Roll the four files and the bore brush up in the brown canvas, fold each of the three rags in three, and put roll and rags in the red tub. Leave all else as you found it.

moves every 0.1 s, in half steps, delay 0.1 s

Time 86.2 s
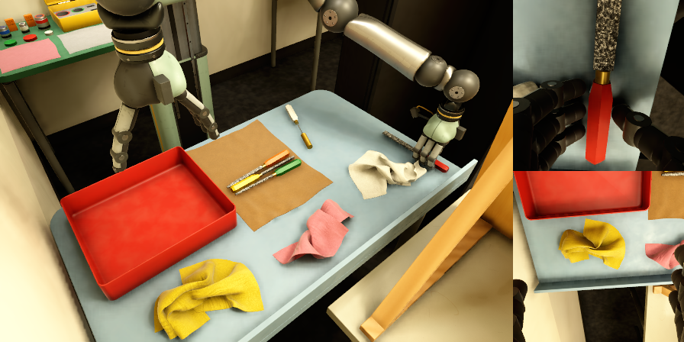C544 R465583357500600500580500560126t500425645i523574647m500574647r477574647e398493386 L624670439501600500580499560022t500521645i523481647m500482647r477482647e554587493

Lt500499499i500505500m500501499r500501499
Lt500496499i500501500m500502499r500503499
Lt500492497i500502499m500504498r500505498
Lt500488496i500503498m500506498r500507498
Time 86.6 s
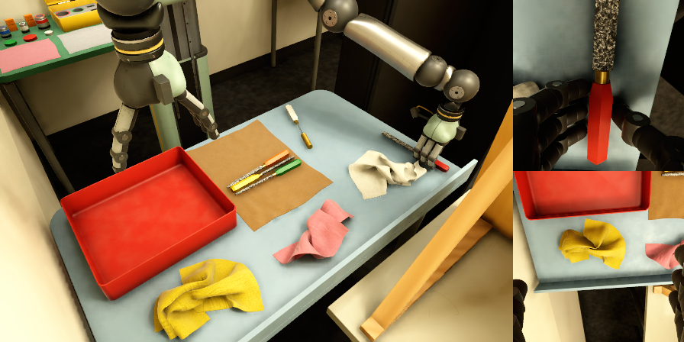C544 R465583357500600500580500560126t500425645i523574647m500574647r477574647e398493386 L623670439501600500580499560020t500521646i523484647m500483647r477483647e554587493

Lt500486495i500505498m500507498
Lt500487495
hold
hold
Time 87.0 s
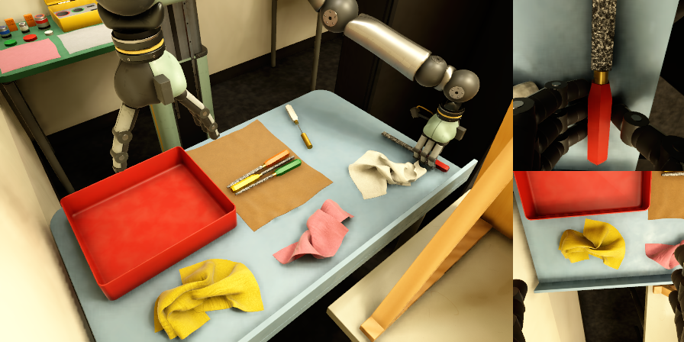C544 R465583357500600500580500560126t500425645i523574647m500574647r477574647e398493386 L624670439501600500580499560018t500519645i523483646m500483647r477484647e554587493

L498492503
L498484503
L498472503
L497466505
